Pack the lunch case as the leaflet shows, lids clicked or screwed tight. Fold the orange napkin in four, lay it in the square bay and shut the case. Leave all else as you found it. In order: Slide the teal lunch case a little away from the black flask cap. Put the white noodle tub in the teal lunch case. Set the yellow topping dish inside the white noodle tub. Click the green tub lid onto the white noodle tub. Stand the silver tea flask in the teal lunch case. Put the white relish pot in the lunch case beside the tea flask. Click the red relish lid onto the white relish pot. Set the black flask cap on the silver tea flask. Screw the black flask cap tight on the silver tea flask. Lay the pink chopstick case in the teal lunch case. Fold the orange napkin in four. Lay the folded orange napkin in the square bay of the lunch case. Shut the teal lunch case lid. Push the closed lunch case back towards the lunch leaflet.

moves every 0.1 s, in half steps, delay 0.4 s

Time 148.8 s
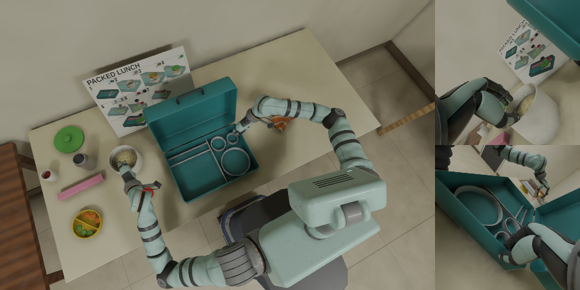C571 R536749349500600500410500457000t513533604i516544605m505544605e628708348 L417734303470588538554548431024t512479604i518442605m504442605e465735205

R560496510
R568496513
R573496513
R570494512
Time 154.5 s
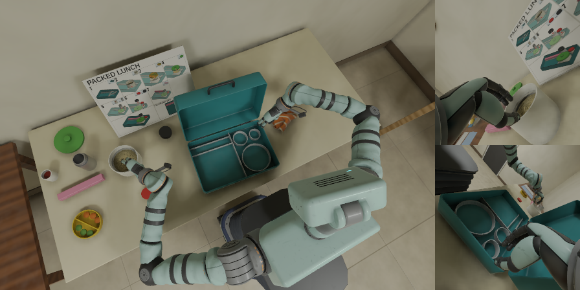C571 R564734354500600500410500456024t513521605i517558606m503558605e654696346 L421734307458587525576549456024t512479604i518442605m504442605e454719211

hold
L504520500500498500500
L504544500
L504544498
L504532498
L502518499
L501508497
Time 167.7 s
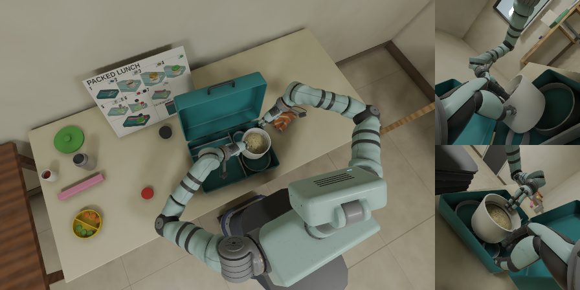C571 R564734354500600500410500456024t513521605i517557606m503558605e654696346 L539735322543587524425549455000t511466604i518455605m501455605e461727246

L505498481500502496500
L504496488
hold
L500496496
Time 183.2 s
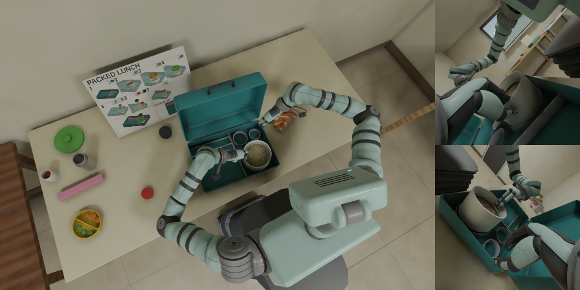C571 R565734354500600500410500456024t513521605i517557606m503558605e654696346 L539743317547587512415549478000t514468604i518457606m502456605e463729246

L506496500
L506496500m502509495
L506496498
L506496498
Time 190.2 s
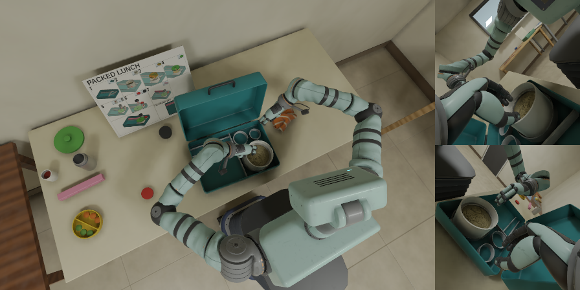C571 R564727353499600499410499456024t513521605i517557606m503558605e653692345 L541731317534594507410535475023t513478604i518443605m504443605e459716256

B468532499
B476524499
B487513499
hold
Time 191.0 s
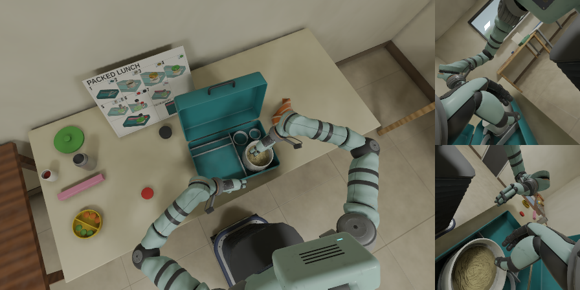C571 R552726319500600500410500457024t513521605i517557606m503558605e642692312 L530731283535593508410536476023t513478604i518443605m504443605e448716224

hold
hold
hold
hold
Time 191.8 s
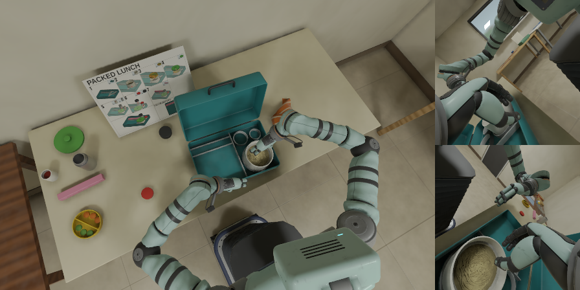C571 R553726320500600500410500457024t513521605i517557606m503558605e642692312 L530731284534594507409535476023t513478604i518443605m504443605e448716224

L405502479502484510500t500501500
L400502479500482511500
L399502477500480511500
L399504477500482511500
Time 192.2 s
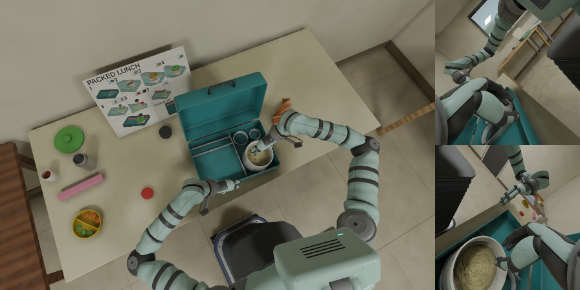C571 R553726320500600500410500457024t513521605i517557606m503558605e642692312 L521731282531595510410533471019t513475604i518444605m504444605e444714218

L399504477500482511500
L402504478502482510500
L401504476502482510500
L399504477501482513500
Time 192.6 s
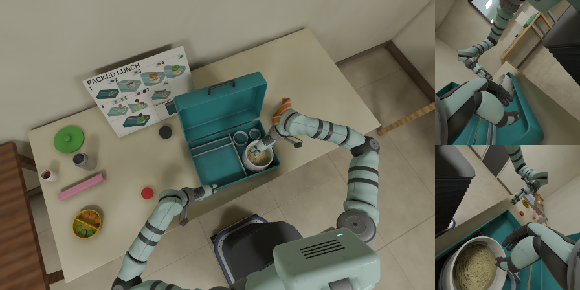C571 R553726320500600500410500457024t513521605i517557606m503558605e642692312 L498732277522596515413526459021t513477604i518444605m504444605e437708201

L399506477501482513500
L401506476500482511500
L401504476500482511500
L399502475500480511500
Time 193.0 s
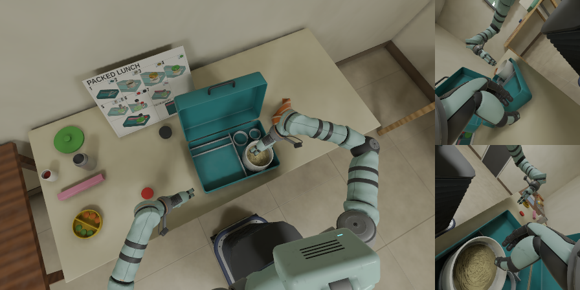C571 R553726320500600500410500457024t513521605i517557606m503558605e642692312 L475734273512598518418520447021t513477604i518444605m504444605e434701185

L400502474501480513500
L400502474501482513500
L400502474500482511500
L400500474500482511500
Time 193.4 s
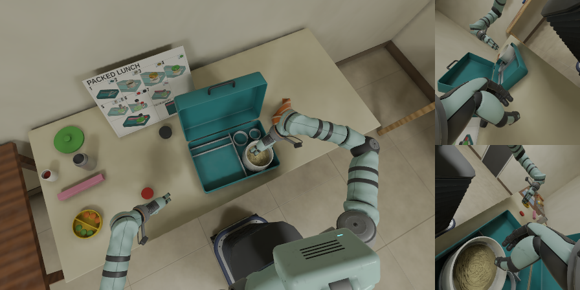C571 R553726320500600500410500457024t513521605i517557606m503558605e642692312 L452735268502598520424515436021t513477604i518444605m504444605e434695174

L400500474501482513500
L402498472501482513500
L402496472501482513500
L402496472501482513500
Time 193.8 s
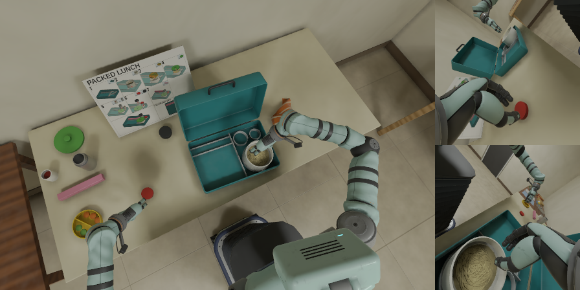C571 R553726320500600500410500457024t513521605i517557606m503558605e642692312 L426736262490598520434509425021t513478604i518444605m504444605e436691168

L402496472501484513500
L403496471500484511500
L403500471500482511500
L408512471501482513500e495516530
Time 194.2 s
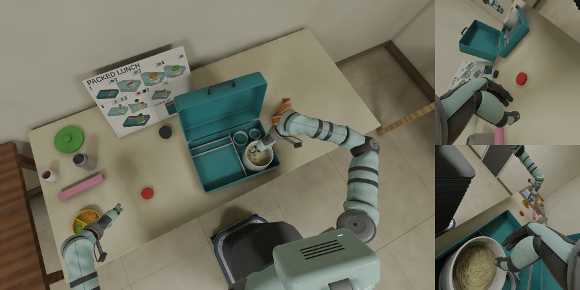C571 R553726320500600500410500457024t513521605i517557606m503558605e642692312 L404736256480596519444505417021t513478604i518444605m504444605e436691168

L420522475501484513500e496518532
L452530483501490508500
L484534494
L499524498499496503500
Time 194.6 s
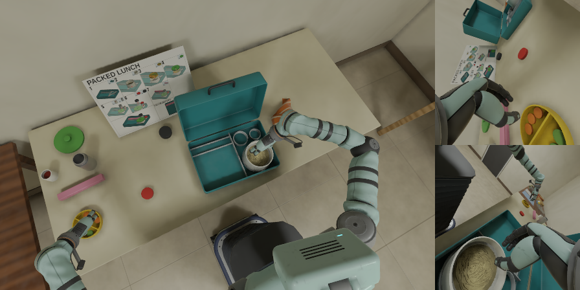C571 R553726320500600500410500457024t513521605i517557606m503558605e642692312 L382737249470594517454501411021t513478604i518444605m504444605e435695173

L502510499
L502504499
hold
hold
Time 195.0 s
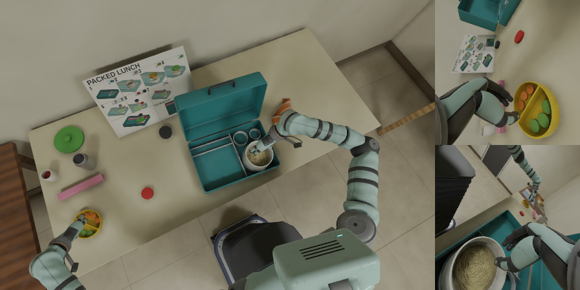C571 R553726320500600500410500457024t513521605i517557606m503558605e642692312 L375743247467593516458501409021t513478604i518444605m504444605e435698176

hold
hold
hold
L506494500
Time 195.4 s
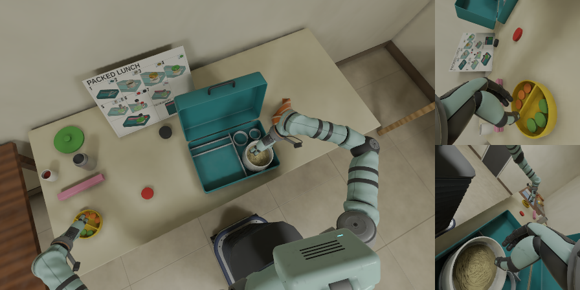C571 R553726320500600500410500457024t513521605i517557606m503558605e642692312 L375745247466593515459500409021t513478604i518444605m504444605e435699176

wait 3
L504520505501494502500
L506544508501488502500
L504544505
L503532501
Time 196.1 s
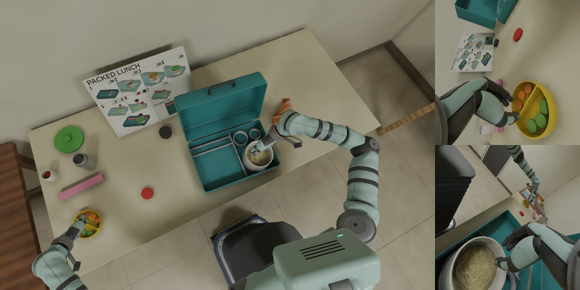C571 R553726320500600500410500457024t513521605i517557606m503558605e642692312 L375745248466593515459500409021t513478604i518444605m504444605e435699176

L504518500
L504506500500498500500
L504500498
hold
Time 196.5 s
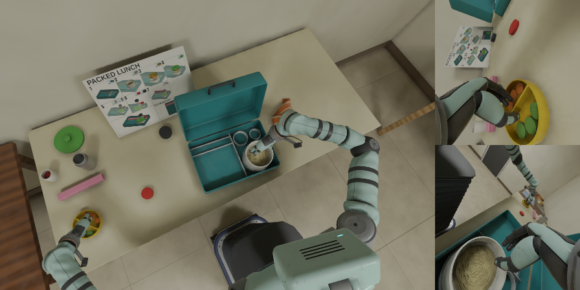C571 R553726320500600500410500457024t513521605i517557606m503558605e642692312 L375754249465593514464500407021t513478604i518444605m504444605e436704177

L502498499
hold
hold
hold
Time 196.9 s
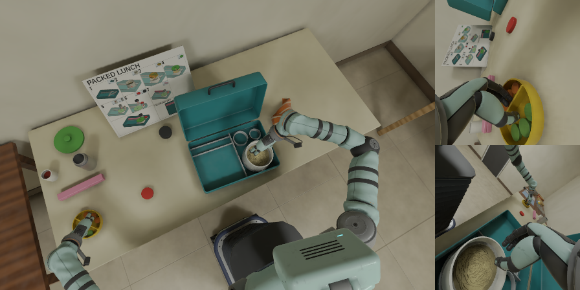C571 R553726320500600500410500457024t513521605i517557606m503558605e642692312 L375756249465593513464500407021t513478604i518444605m504444605e436705177

Lt500496500i500504500m500504500
hold
Li500504500m500504500
Lt500497500i500504500m500505500
Lt500497500i500504500
Lt500497500i500504500m500505500
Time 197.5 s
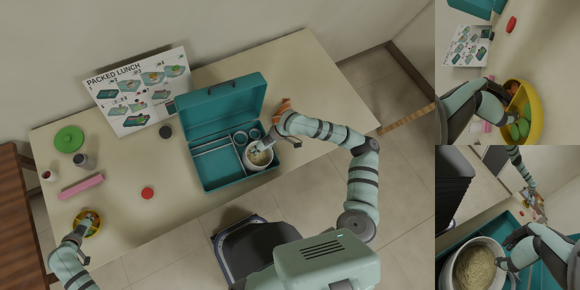C571 R553726320500600500410500457024t513521605i517557606m503558605e642692312 L375756249465593513464500407018t513476604i518446605m504446605e436705177

Lt500496500i500505500m500505500
Li500505500m500505500
Lt499496500i500505500m500505500
Lt499499500i500504500m500501500
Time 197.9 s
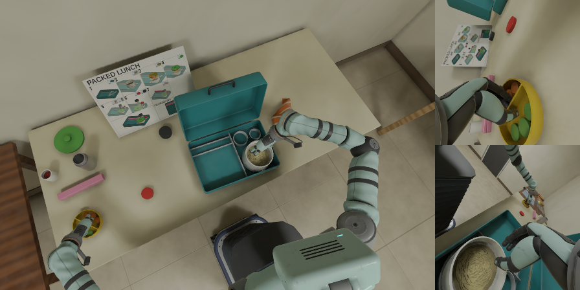C571 R553726320500600500410500457024t513521605i517557606m503558605e642692312 L375756249465593513464500407008t513472604i518451605m504452605e436705177

Lt501489496i499507497m500503498
Lt503477489i499514492m500507495
Lt504469483i499518489m501511494
Lt504471484i500519489m501510494
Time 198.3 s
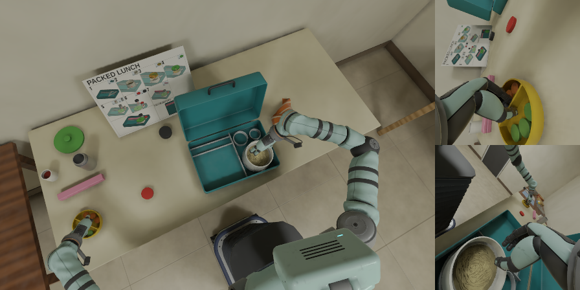C571 R553726320500600500410500457024t513521605i517557606m503558605e642692312 L375756249465593513464500407002t513470605i518455606m504455606e436705177

L504482498i501521489m500510495
L504462498
L504452498
L504458498
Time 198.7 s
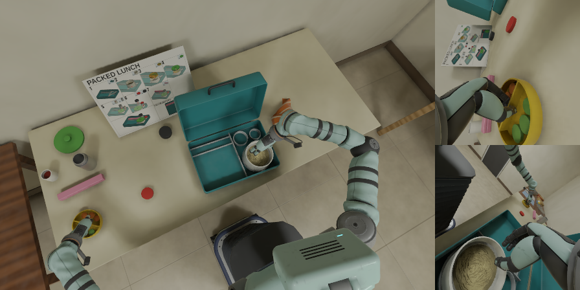C571 R553726320500600500410500457024t513521605i517557606m503558605e642692312 L375756249465593513464500407000t514466603i516456605m505456605e436705177

L502470499
L502482499
L502488499
L504492498
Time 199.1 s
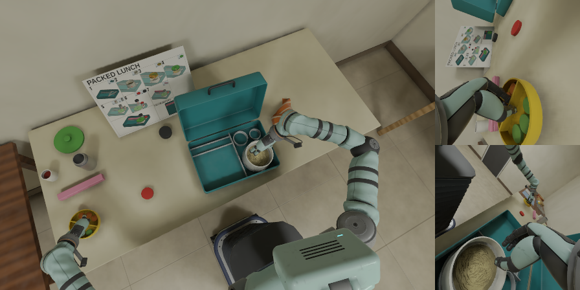C571 R553726320500600500410500457024t513521605i517557606m503558605e642692312 L375748249465593513464500407000t514466603i517456605m502457605e435701175

hold
L504494498
Lt502473485
hold
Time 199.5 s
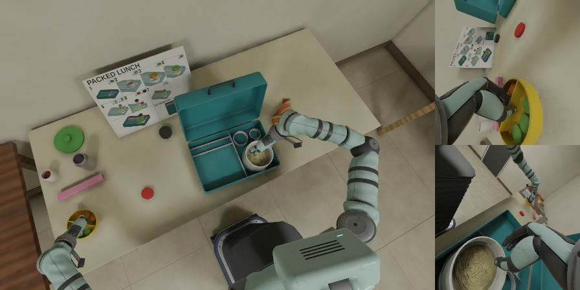C571 R553726320500600500410500457024t513521605i517557606m503558605e642692312 L375746249465593513464500407000t514466603i517456605m502457605e435700175

hold
R522498521 L528494516502504499500
R543500547 L558492534502510499500e501492491
R557502565 L579488543500512500500
R563502573 L590486549500514500500t501473485
R565502573 L594488548502514499500
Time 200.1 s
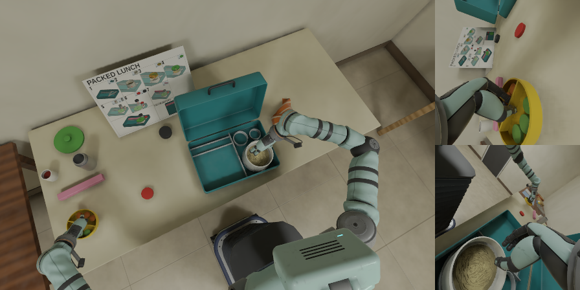C571 R553726320500600500410500457024t513521605i517557606m503558605e642692312 L375746249465593513464500407000t514466603i517456605m502457605e435700175

R561502568 L595490545501514497500
R549500555 L596488544501516497500
R536500539 L598488542501514497500
R519498520 L600488538501514497500
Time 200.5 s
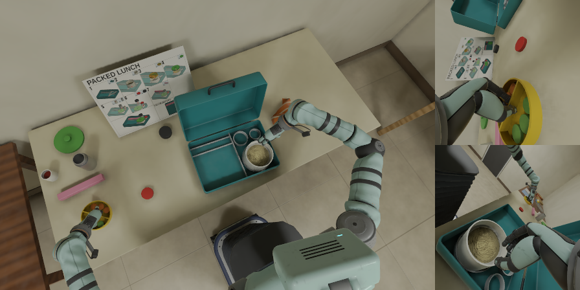C571 R564727333499600500410499457024t513521605i517557606m503558605e647691310 L391745259466593516457500410000t514466603i517456605m501457605e435697172

L602486536502514499500
L599486535502514499500t501473485i499521488m503510494
R501498497 L600486536501514497500
L601486534501514497500
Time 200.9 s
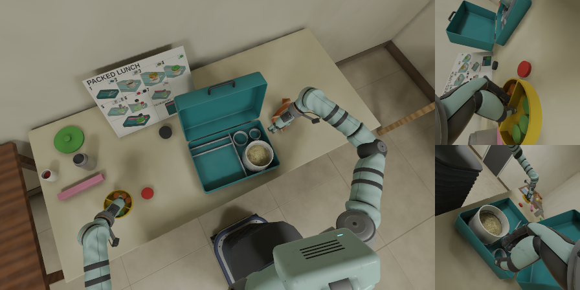C571 R575728346499600500410499457024t513521605i517557606m503558605e648691309 L415743270469593520447501416000t513466603i517456605m501457605e435695173

L601486534501514497500
L600486532501514497500
L600484532501514497500
L600484532502514499500
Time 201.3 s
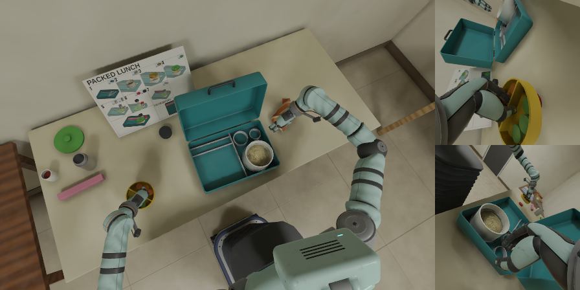C571 R575728347500600500410500457024t513521605i517557606m503558605e648691309 L437741278472593524438501421000t513466603i517456605m501457605e434697179

L600484532502514499500
L599484530501512497500t500473485m503511493
L597482531501512497500
L597482531501514497500
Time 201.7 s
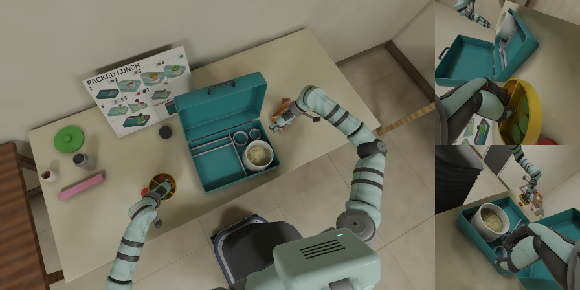C571 R575728347500600500410500457024t513521605i517557606m503558605e648691309 L456739285475593527431502427000t513466603i517456605m501457605e434700187

L597482531502514499500m501510494
L598482533500514500500
L598480533499514498500
L597480531501514497500
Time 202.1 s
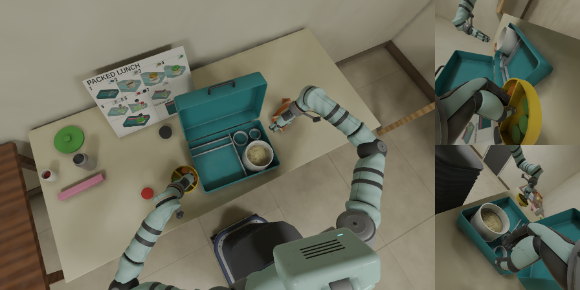C571 R575728347500600500410500457024t513521605i517557606m503558605e648691309 L478736293478593530425503434000t513466603i517456605m503457605e436705202

R501496497 L597480531501514497500
L596478532502512499500e555508579
L596478532502512499500
L596480534501514497500
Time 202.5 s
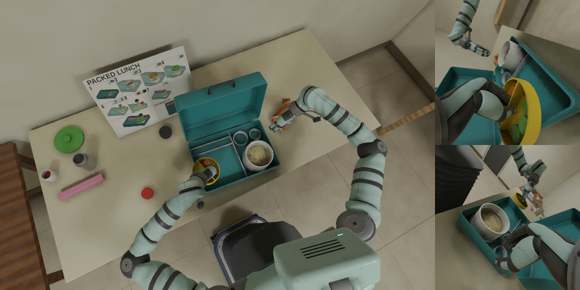C571 R575728347500600500410500457024t513521605i517557606m503558605e648691309 L500732301481593531418503443000t513466603i517456605m504456605e443707221

L596482534503514497500
L596484534504514498500
L594486534502514499500
L589496532501514497500
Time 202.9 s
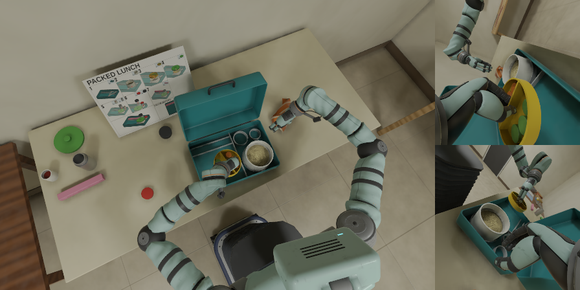C571 R575728347500600500410500457024t513521605i517557606m503558605e648691309 L525728310486593533412503452000t513466603i517456605m504456605e458707243

L581508529503512497500
L551520518
L518528506502504499500
L502522499
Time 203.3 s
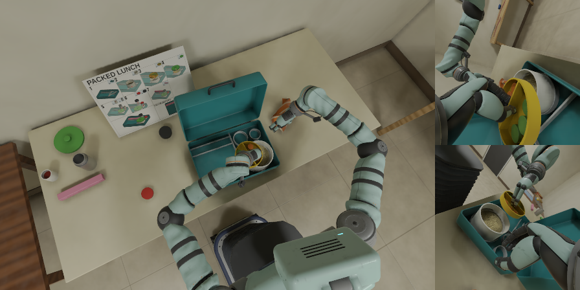C571 R576728347500600500410500457024t513521605i517557606m503558605e648691309 L544726317489593535408504461000t513466603i517456605m504456605e470705253

L499510498
L499504498
hold
hold
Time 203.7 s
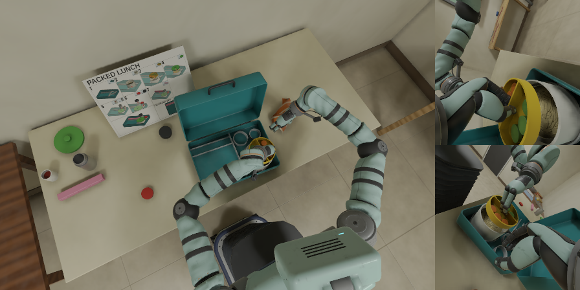C571 R576728347500600500410500457024t513521605i517557606m503558605e648691309 L557731322492593536406505467000t513466603i517456605m504456605e481707257

hold
hold
hold
L498498496
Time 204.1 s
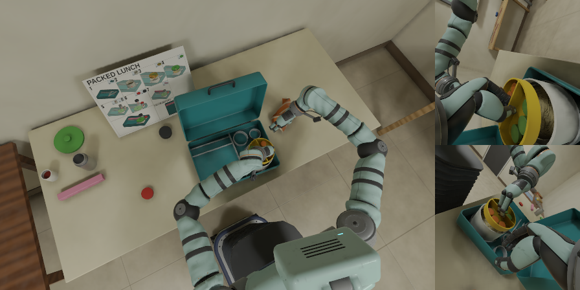C571 R576728347500600500410500457024t513521605i517557606m503558605e648691309 L557733322492593536406505467000t513466603i517456605m504456605e481708257

R498496496 L496498495
hold
hold
L498496496
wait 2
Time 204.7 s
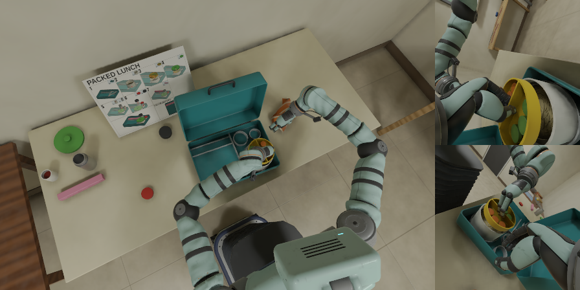C571 R575728347500600500410500457024t513521605i517557606m503558605e648691309 L556733322492593536406505467000t513466603i517456605m504456605e480708257

L498502494502500495500
L497506493507500491500
L497504493508500492500
L500504494
L501504497
L501506497t501474486
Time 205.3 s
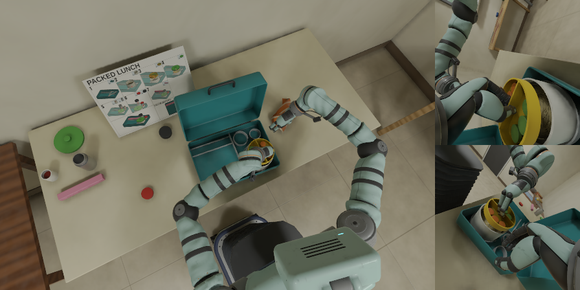C571 R575728347500600500410500457024t513521605i517557606m503558605e648691309 L556734321495592538406508467000t513466603i517456605m504456605e479711255

L499508498
L498506496
L498506496
L499508498
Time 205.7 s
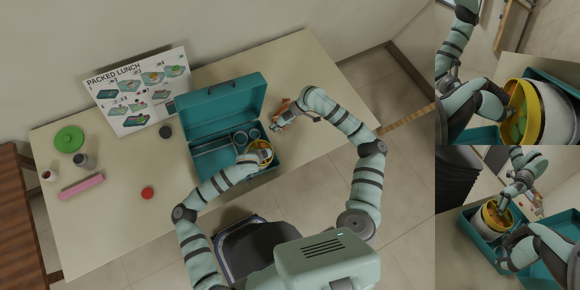C571 R575728347500600500410500457024t513521605i517557606m503558605e648691309 L556735321497592540406511468000t513466603i517456605m504456605e479713254

L501508497
L500506496
L498506496
L498506496
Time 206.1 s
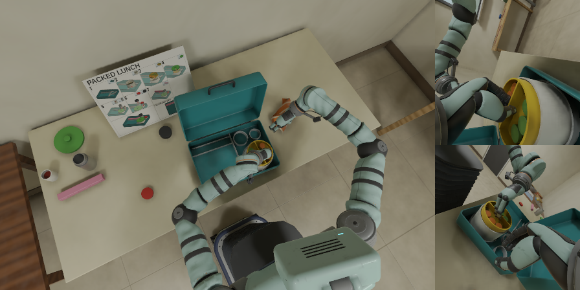C571 R575728347500600500410500457024t513521605i517557606m503558605e648691309 L556737321497592540406511468000t513466603i517456605m504456605e479714254

L499506498
L499506498
L498506496
L498506496
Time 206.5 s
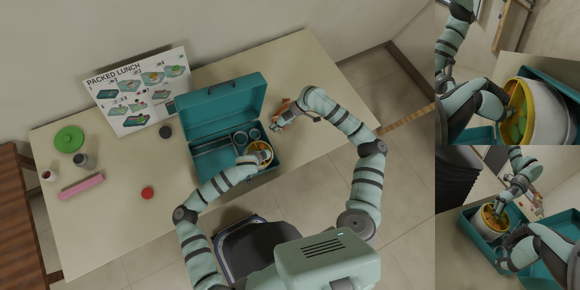C571 R575728347500600500410500457024t513521605i517557606m503558605e648691309 L556740321497592540406511468000t513466603i517456605m504456605e479715253

L498504496
hold
hold
L499498498t500485494i499512495m500506497
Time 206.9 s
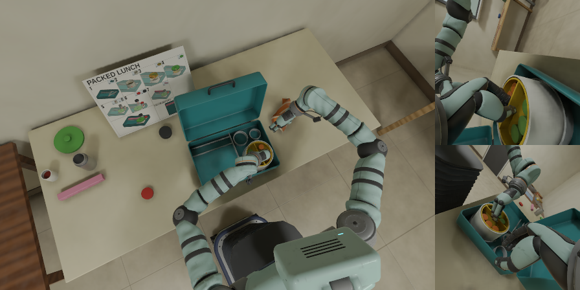C571 R575728347500600500410500457024t513521605i517557606m503558605e648691309 L556742321497592540406511468000t513466603i517456605m504456605e479717253

L499496498t500499500i500501500m500501500
Lt500501500i501499500m500499500
L499496498t500501500i501499500m500498500
Lt500501499i501498499m500498499
L501494497t500502500i500498500m500497500
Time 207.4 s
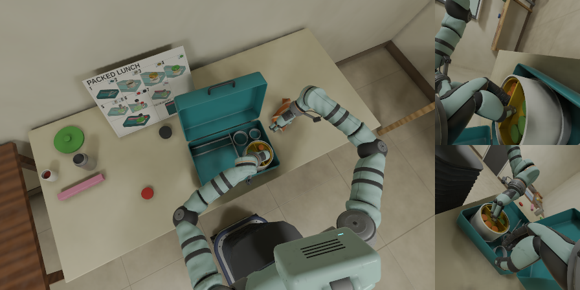C571 R575728347500600500410500457024t513521605i517557606m503558605e648691309 L556743321497592540406511468000t513467604i515456605m504456605e479717252

L500482496t500508500i500491500m500491500
L498470496t500509500i500491500e502492504
L499460498t500506501
L499456498i501497500m499497500
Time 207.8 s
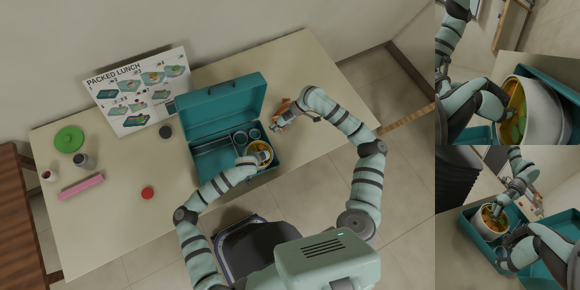C571 R575728347500600500410500457024t513521605i517557606m503558605e648691309 L556743321497592540406511468003t513469604i517454605m504454605e479717252

L498462496
L498470496
L501480497
L501488497
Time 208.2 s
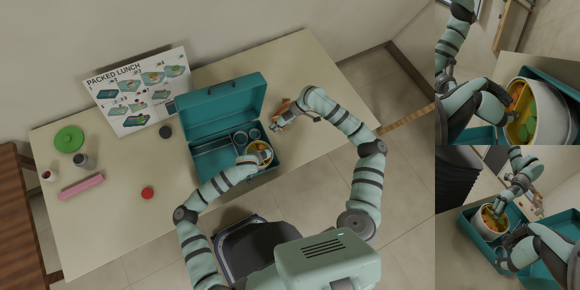C571 R575728347500600500410500457024t513521605i517557606m503558605e648691309 L556737321497592540406511468019t513477604i517445605m504446605e479715253

hold
L498494496
hold
hold
